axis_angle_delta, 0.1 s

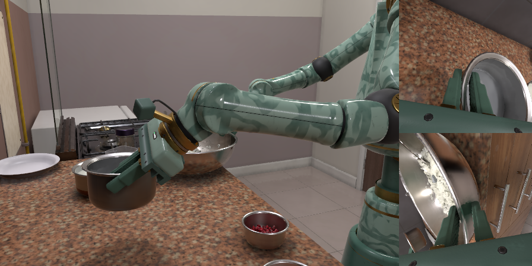R 529 57 976, 37 66 -66, -33 -57 -75, 20. L 481 684 1058, 74 31 -60, 57 -75 32, 13. Camera 115 1116 1282, 42 -87 -25, -90 -43 -1

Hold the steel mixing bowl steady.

right position: 0.0 0.0 -0.1; rotation: 0.89 -0.40 -0.22 0.5; gripper: 1.5
left position: -1.0 1.6 -4.3; rotation: -0.20 -0.01 0.98 3.0; gripper: 0.7
